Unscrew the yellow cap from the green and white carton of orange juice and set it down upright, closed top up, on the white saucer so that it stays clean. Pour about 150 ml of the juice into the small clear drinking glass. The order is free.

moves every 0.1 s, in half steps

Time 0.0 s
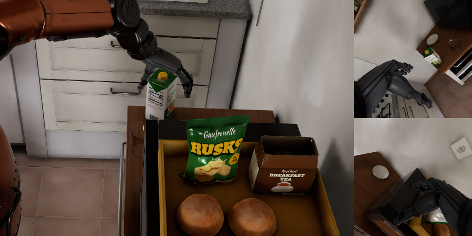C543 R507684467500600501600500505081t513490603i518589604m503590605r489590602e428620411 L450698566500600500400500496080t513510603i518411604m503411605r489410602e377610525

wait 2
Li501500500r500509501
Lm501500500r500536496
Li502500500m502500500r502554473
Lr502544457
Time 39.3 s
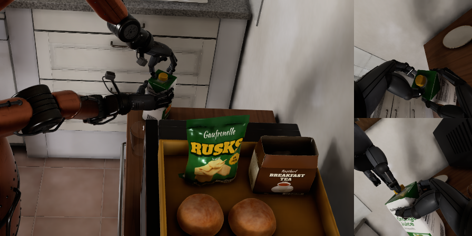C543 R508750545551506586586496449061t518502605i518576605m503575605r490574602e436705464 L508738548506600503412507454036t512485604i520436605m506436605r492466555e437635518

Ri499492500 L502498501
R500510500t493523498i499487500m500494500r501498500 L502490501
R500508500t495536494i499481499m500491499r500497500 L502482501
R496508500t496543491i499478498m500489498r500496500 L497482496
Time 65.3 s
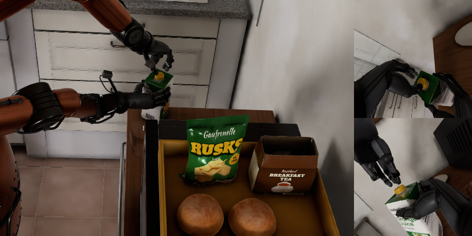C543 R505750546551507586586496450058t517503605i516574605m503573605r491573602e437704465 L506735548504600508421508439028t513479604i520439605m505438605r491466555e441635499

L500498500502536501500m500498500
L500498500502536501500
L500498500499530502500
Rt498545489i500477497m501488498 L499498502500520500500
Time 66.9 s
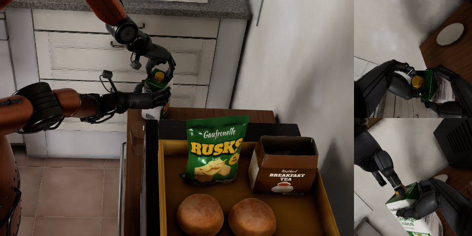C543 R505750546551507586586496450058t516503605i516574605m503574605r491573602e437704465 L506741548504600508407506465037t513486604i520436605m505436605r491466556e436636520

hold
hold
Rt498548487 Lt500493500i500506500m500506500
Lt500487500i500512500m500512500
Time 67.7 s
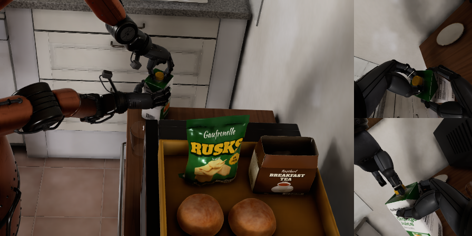C543 R505750546551507586586496450058t516503605i516574605m502574605r491573602e436704465 L506740548504600508407506465021t513478605i520444605m505444605r491466555e436636520

Lt505460478i497519492m499519490r500500497
hold
Li497521492m499520490r500500498
Lr500500498
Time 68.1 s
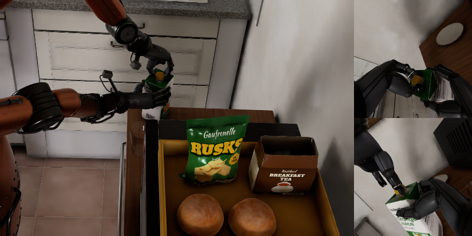C543 R506750546550507586586496450058t516503605i516574605m502574605r491573602e436704465 L506741548504600508407506465018t513475604i519444605m503445604r491466552e436636520

Lr500500498
hold
Li499522491r500500498
hold
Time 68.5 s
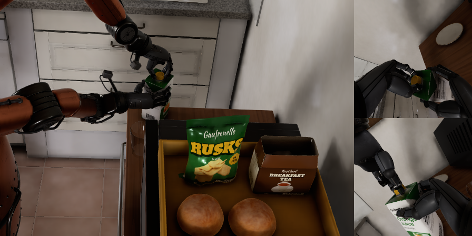C543 R506750546550507586586496450058t516503605i516574605m502574605r491573602e436704465 L506741548504600507406506465016t512475603i519444605m499447604r491466550e436636520

hold
Lt501480492i497511496m504509496
L499500502t499500500i498500500m500499500r500500501
Lt499502500i498498500m499497500
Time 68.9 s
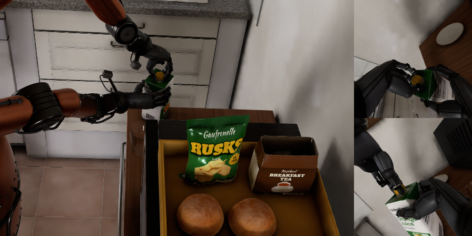C543 R506750546551507586586497450058t516503605i516574605m502574605r491573602e437704465 L506741548504600508407506465018t513476604i520444605m500447604r492466549e436636520

Lt499503500i499496500m498495500
L499502502t500503500i499496500m498496500
L497502501t500503500m500498500
Lt499505500i499500500m501500500r500500501
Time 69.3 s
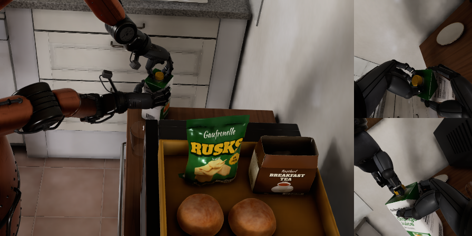C543 R505750546551507586586496450058t516503605i516574605m502574605r491573602e436704465 L506741548504600508407506465025t513479604i519440605m498442604r491466550e436636521

Lt499505500i500501500
Lt499505500
hold
Lt500497501i501504500m504500501r500500505
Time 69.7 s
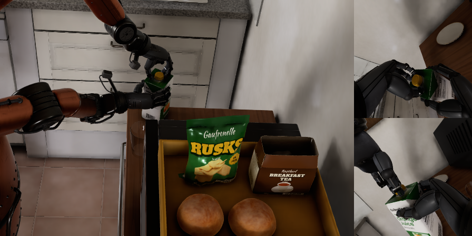C543 R505750546551507586586496450058t516503605i516574605m502574605r491573602e437704465 L506741548504600508407506465029t513483603i519441605m499443604r491466551e436636521

Lt500490501i501509500m506507501
Lt500489501i501507500
Lt500490500i500498500m503504500r500500501
Lt500498499i499503499m501501499
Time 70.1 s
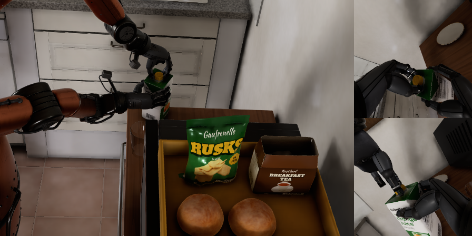C543 R505750546551507586586496450058t516503605i516574605m503574605r491573602e437704465 L506740548504600508407506465021t513479605i521443606m505446606r491466556e436636521

Lt501483494i498511497m500508496r500500498
Lt503468486i497521493m499517492
Lt505459477i496524490m499521488r500500497
Lt505460478m499520489
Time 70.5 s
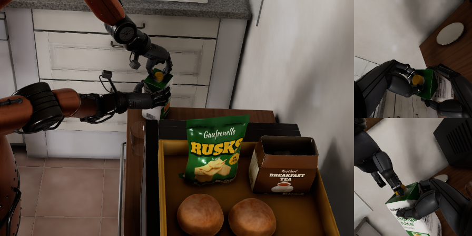C543 R505750546551507586586496450058t516503605i516574605m503574605r491573602e436704465 L506741548504600508407506465018t513477604i519445605m504447605r491466554e436636521

Li497524490r500500498
Lr500500498
Lr500500498
Li495522491r500500498
